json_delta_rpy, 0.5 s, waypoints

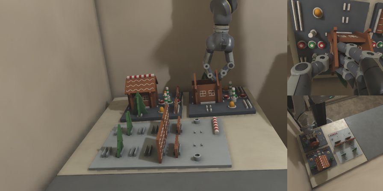R 437 -314 126, 15 -1 -99, 98 -10 15, 2, tips 0 -15 176, 30 11 178, 0 11 178, -30 11 178. Base. Camera 650 856 446, 9 -95 -30, -99 -5 -13

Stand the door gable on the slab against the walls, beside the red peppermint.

{"arm": {"position": {"x": 0.1, "y": -0.1, "z": -6.6}, "grip": 0.03, "thumb": {"thumb_x": 0.0, "thumb_y": -1.7, "thumb_z": 0.1}, "index": {"index_x": 0.0, "index_y": 1.9, "index_z": -0.5}, "middle": {"middle_x": 0.0, "middle_y": 1.7, "middle_z": 0.0}, "ring": {"ring_x": 0.0, "ring_y": 1.9, "ring_z": 0.1}}}
